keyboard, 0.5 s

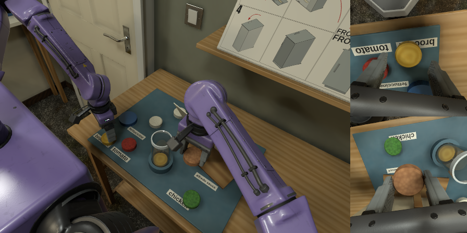R 87 491 316, 1 100 -1, -82 1 57, 54. L -209 614 484, 0 100 1, -58 0 81, 75. Base. Camera 682, 5 73 68, 100 -7 0

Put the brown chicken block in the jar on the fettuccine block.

R> a67 f1 w53 e1 x1
